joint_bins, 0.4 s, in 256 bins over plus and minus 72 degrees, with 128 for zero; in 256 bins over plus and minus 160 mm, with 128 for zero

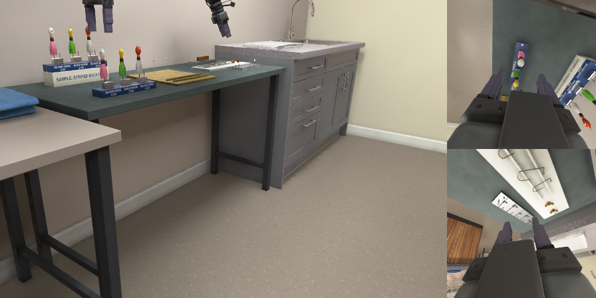R joints 90 67 -128 117 -81 -17 92, 261 -448 1002, -26 -31 -91, 77 -64 0, 45. L joints 23 86 -41 117 -75 -12 -161, 322 456 1047, 0 0 -100, 99 -15 0, 70. Torso joints 600. Base. Camera -564 1430 1099, 37 -86 -35, -91 -41 3

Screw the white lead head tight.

done
